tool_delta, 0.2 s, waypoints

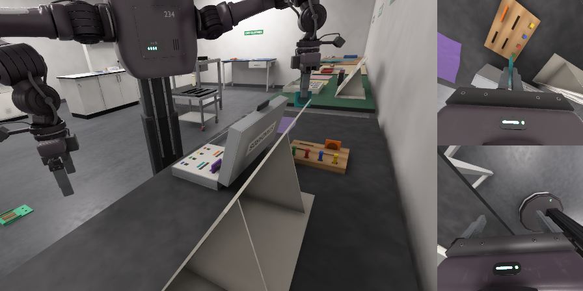R -405 295 474, 0 100 0, -49 0 87, 110. L 267 152 704, 1 100 0, -12 0 -99, 6. Base. Camera 388, -2 42 91, 100 5 0

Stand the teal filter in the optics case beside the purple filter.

R500499500500500500500 L471513469500499482494 B500500500
